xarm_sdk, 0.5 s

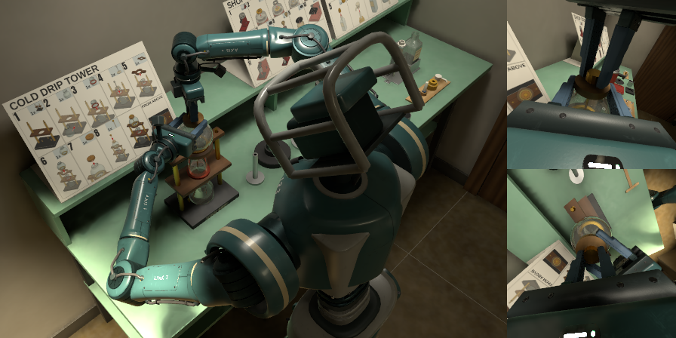R 555 -57 377, 0 1 -100, -93 37 0, 25. L 554 -58 350, 32 -94 -9, -95 -32 0, 56. Base. Camera -278 529 1244, 48 -48 -74, -70 -71 0
right.set_servo_cartesian([554.7, -57.3, 376.7, 180.0, 0.6, -111.6])
right.set_gripper_position(193)
left.set_servo_cartesian([554.1, -58.0, 350.0, -178.7, -85.0, -72.4])
left.set_gripper_position(429)
base.move(0.0, 0.0, 0.0)

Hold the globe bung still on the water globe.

right.set_servo_cartesian([554.8, -57.1, 376.7, 180.0, 0.7, -111.8])
right.set_gripper_position(309)
left.set_servo_cartesian([554.8, -56.4, 349.7, -180.2, -85.0, -70.6])
left.set_gripper_position(396)
